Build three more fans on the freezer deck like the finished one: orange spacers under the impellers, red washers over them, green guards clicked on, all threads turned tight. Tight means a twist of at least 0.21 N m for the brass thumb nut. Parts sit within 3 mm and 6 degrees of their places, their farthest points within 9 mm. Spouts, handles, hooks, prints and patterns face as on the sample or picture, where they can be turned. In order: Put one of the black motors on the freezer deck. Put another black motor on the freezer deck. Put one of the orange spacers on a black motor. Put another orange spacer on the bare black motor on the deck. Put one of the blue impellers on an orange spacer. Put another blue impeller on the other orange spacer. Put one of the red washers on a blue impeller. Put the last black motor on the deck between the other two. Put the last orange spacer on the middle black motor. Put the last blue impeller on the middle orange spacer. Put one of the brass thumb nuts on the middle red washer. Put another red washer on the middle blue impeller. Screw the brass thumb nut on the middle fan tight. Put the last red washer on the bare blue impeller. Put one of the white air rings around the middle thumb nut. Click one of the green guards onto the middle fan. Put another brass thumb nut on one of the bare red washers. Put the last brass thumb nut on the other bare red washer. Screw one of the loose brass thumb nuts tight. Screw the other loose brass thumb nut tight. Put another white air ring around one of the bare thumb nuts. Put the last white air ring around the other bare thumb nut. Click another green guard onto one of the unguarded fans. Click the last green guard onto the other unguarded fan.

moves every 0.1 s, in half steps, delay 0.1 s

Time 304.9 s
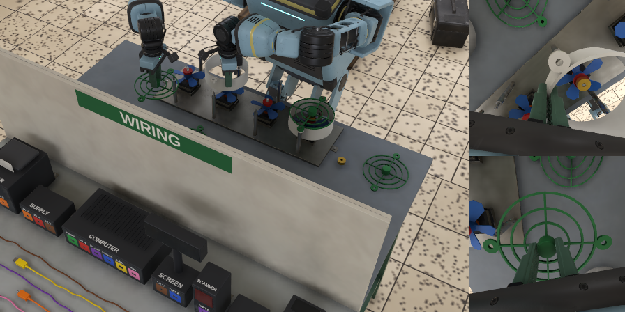C547 R435820638500600499467499406026e422774714 L495819635500600499491501600004e558749593

L500500500
hold
L500502500
L503510500
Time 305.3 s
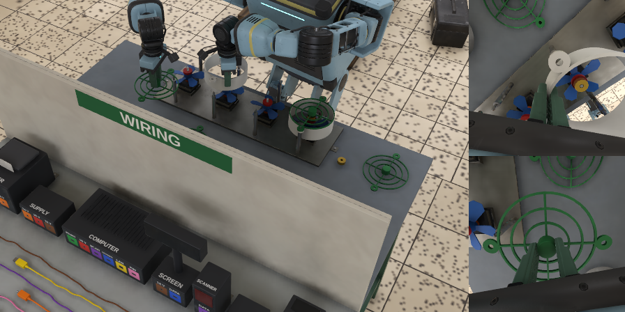C547 R435820638500600499467499406026e422774714 L495819635500600499491501600004e558749594

L504522502
L503534500
L500542500500502500500
L500540500
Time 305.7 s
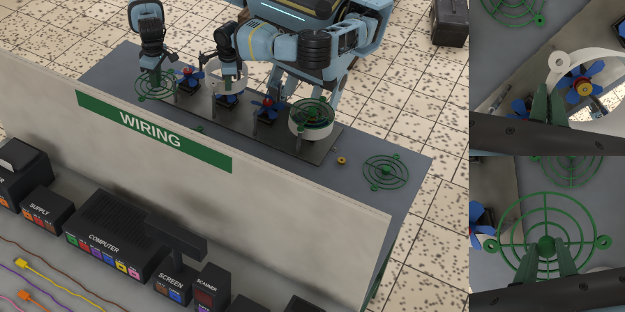C547 R435820638500600499467499406026e422774714 L496825635500600499491501600004e557751593

L500530500
L500522500
L500518500
L500518500
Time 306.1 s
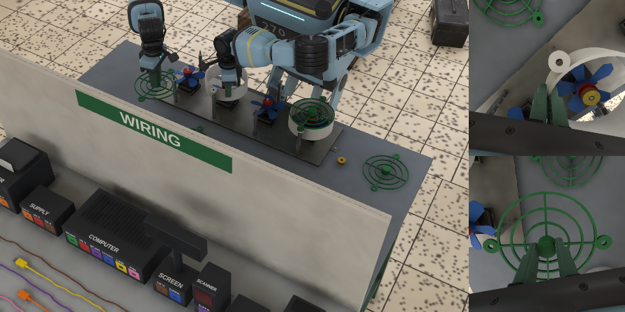C547 R435820638500600499467499406026e422774714 L496831635500600499492501600004e556755593

L500520500
L500520500
L500518500
hold
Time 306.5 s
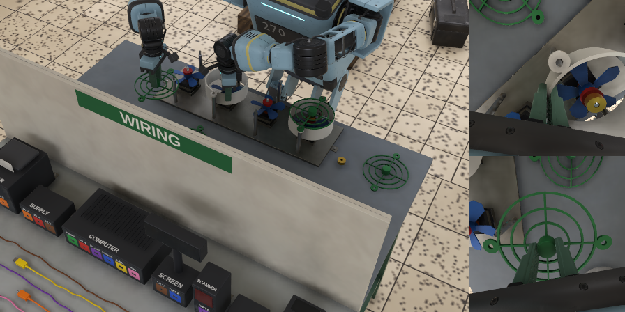C547 R435820638500600499467499406026e422774714 L496836635500600499491501600004e555757593

hold
hold
L500504500500500500513
hold
hold
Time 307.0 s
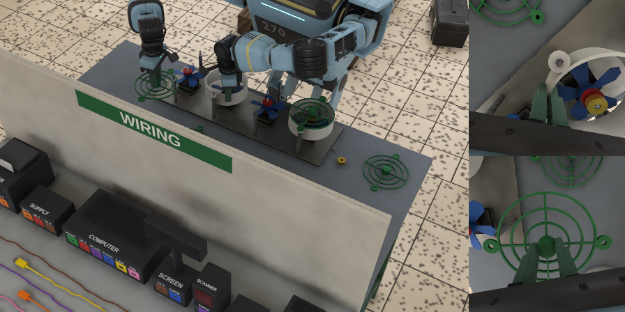C547 R435820638500600499467499406026e422774714 L496836635499600499491501600009e555758593

L500498500
L500492500
L500482500
R507500502 L504466496
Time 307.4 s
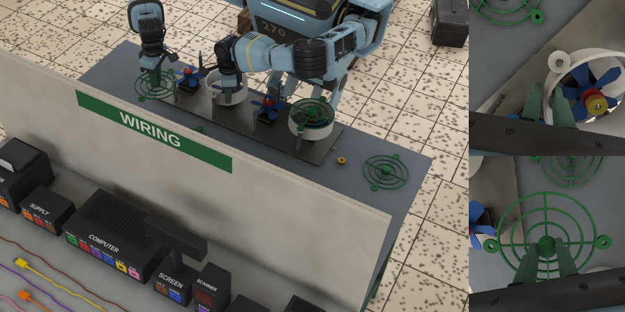C547 R435820638500600499467499406026e422774714 L496836635500600499491501600017e555758593

R518498505 L513450490
R539498510 L532448478
R566496517 L556454461e563462471
R586496524 L575468446e582472461
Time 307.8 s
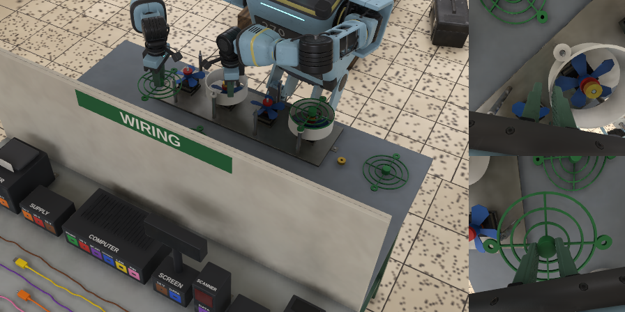C547 R439819639500600499467499406026e422774714 L499827633499600499491501600017e560753590

R598496528 L582480441e595484457
R602498530501502499500 L584492440
R604496528 L584498437
R605500530 L579506441
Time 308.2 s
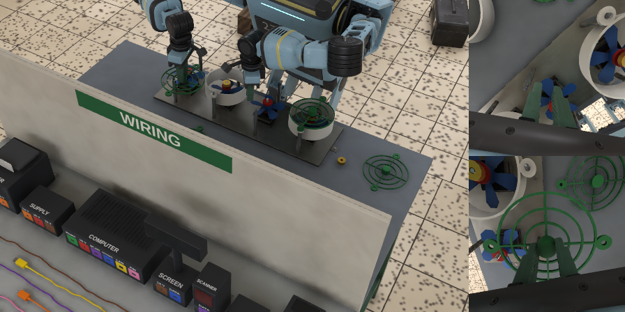C547 R460819644499600499466499406026e423774712 L516822620499600499491501600017e580749582

R605504530 L572510445
R600506530e516498450 L556510458
R591508527e518496450 L538508473e544502494
R572508520 L520504486
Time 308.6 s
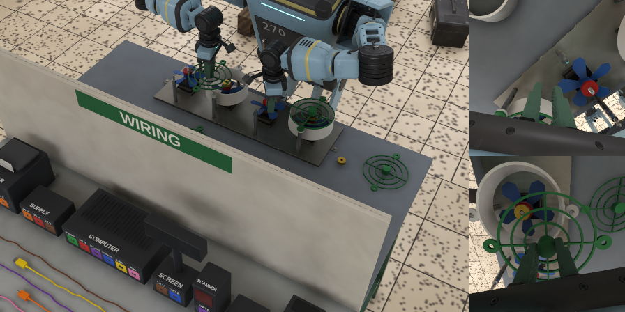C547 R482819651500600499466499406026e426774702 L532823609499600500491500600017e599751577

R546506514 L506500495
R524506508
R510502502
hold
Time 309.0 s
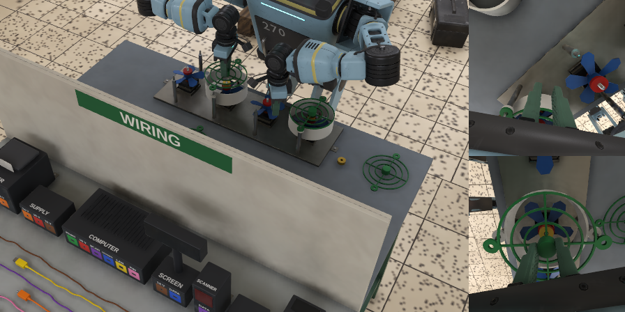C547 R494821654500600499466499406026e429775695 L534824607500600500491500600017e602751577

hold
hold
R497506500
R499512499
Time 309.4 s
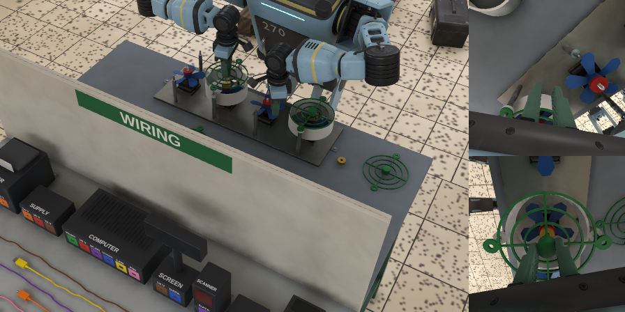C547 R494821654500600499466499406026e429775695 L534824607500600500491500600017e602751577

R500516500
R500516500
R500516500
R500518500
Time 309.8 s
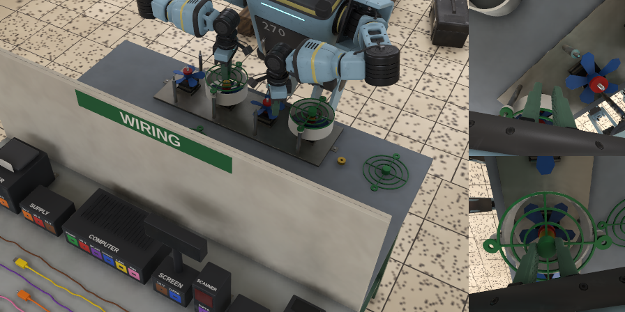C547 R494825654500600499466499406026e429777695 L534824607500600500491500600017e602751577

R500518500
R500516500
R500518500
R500524500
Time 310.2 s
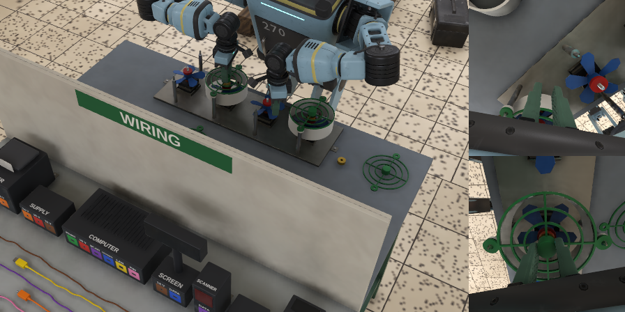C547 R494827654500600499466499406026e429779695 L534824607500600499491501600017e602751577

R500530500
R499534501
hold
R499532501
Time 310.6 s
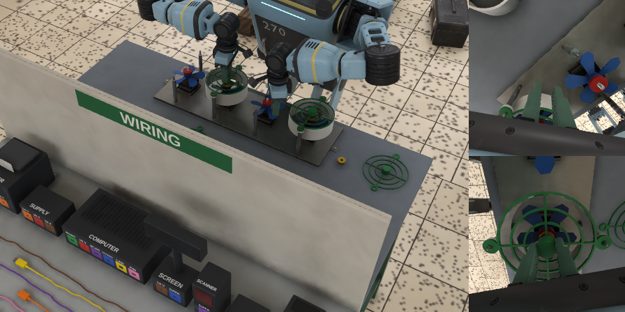C547 R494828654500600498466498406026e429779695 L534824607500600499491501600017e602751577

R499520501
R499508501
R499502501 L499498499
R499498501
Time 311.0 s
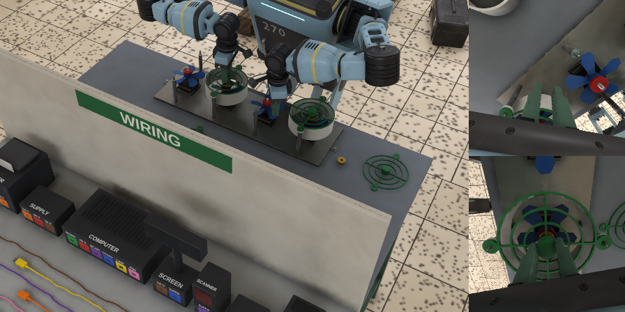C547 R494828654500600498466499406026e429779695 L534824607500600500491500600017e602751576

R499496501
hold
hold
R500500500500500500500
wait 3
R500500500500500500514
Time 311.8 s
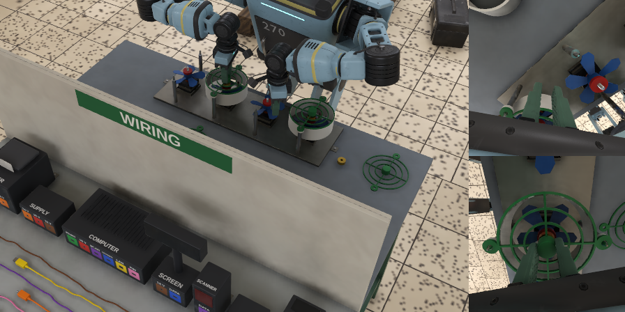C547 R494828654500600498466499406026e429779695 L534824607500600499491500600017e602751577

hold
hold
hold
R500500500
R499486501503500500500
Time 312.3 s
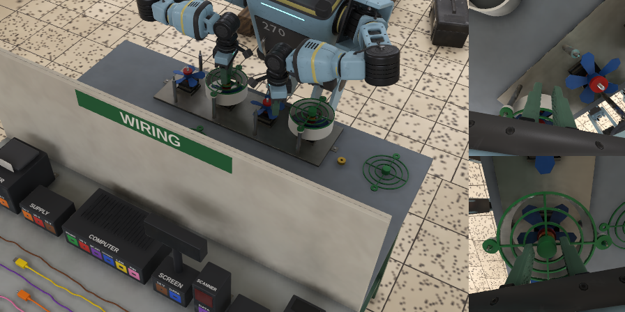C547 R494828654500600498466498406040e429779695 L534824607500600499491500600017e602751577

R499466501
R500458500
R500460500
R500474500
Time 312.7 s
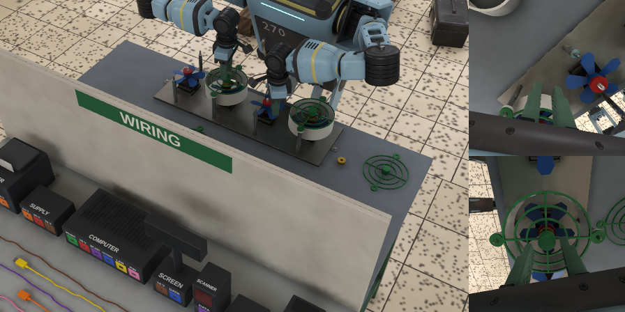C547 R494822654500600500466500406040e429776695 L534824607500600500491500600017e602751577

R500490500
hold
hold
B501499502
B503494510
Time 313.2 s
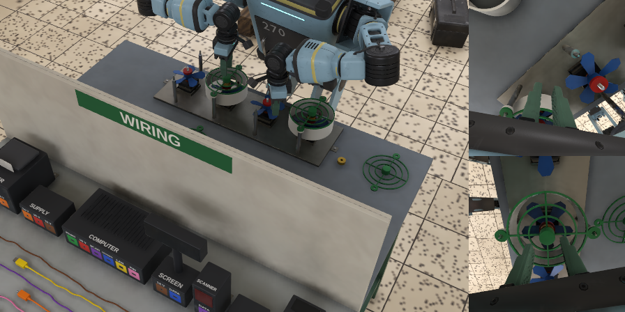C547 R494818654500600500466500406040e429774694 L534824607500600500491500600017e602751577

B507487522
B511479535
B515474544
B517470550
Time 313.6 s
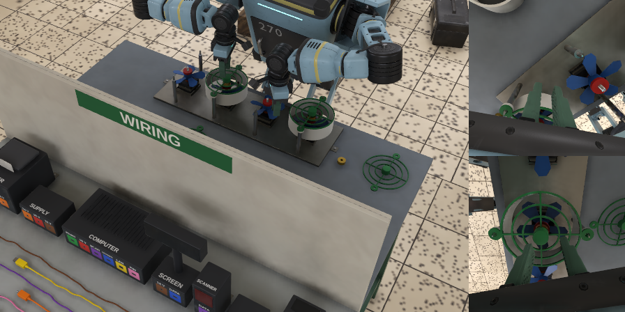C547 R492818651500600500472500404040e424774687 L535824606500600499485500599017e604751580

B517469552
B517470551
B515473546
B512478538
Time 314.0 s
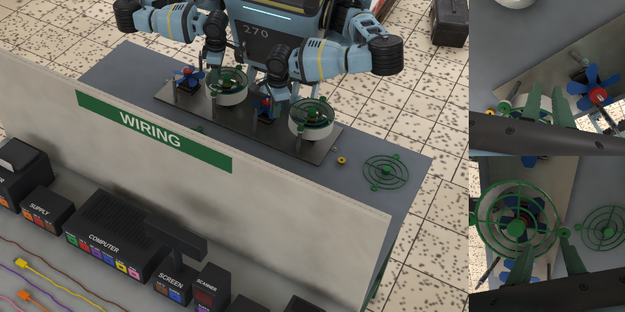C547 R485819642500600500487500401040e413774667 L534824605500600499470501595017e608751589

B508485527
B504493513
hold
hold
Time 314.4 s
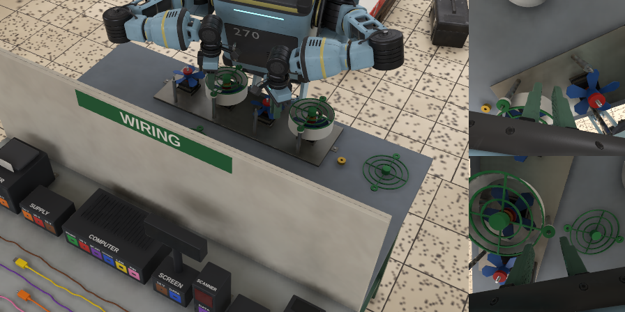C547 R482819636500600500495500400040e409774656 L535824603500600500462500593017e609751595

hold
hold
R497500497500500500508 L500500500500500500531
R492504491500498500500 L511498495500502500500
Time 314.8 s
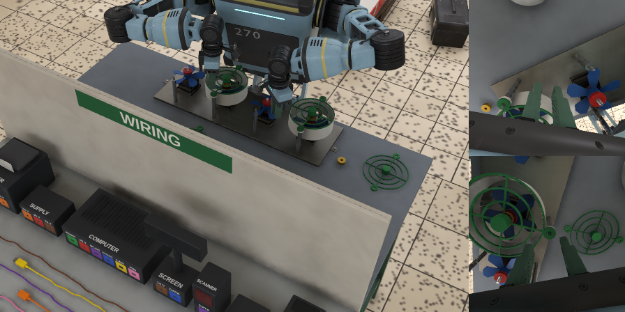C547 R483819637500600500495500400040e409774656 L535824604500600499462500593017e609751595

R484508483500496500500 L527496491500506500500
R468514467500492500500 L551492482500512500500
R453520448500488500500 L573488475500516500500
R442526436500486500500 L590486470500520500500
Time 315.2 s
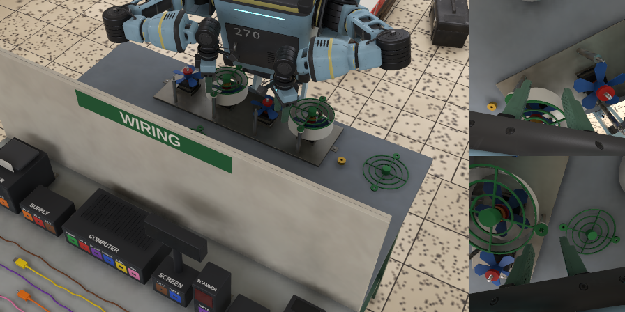C547 R479820632500600500499500400045e407775658 L541823601500600499467500594048e616752596

R435528429500484500500 L599488465500522500500e596516549
R433528426500484500500 L601496465500524500500e592518556
R433528426497482500500 L601502465499524499500
R433530426497482500500 L600514466500522497500
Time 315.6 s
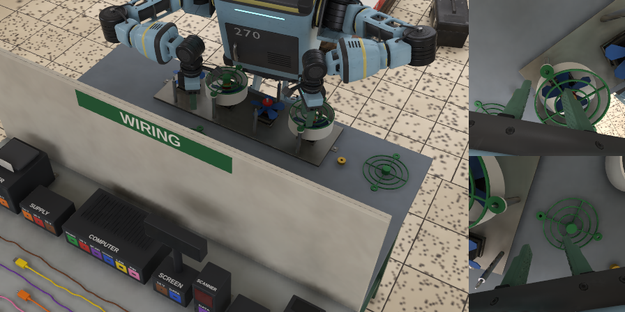C547 R465826617500600500510500401048e403779663 L562821594499600500482500598048e638756607

R431530427500484500500 L597528466501522499500
R433528426500484500500 L589548469500520500500
R433528426499482501500 L574566474499516499500
R433528426499482501500 L551576482499512499500
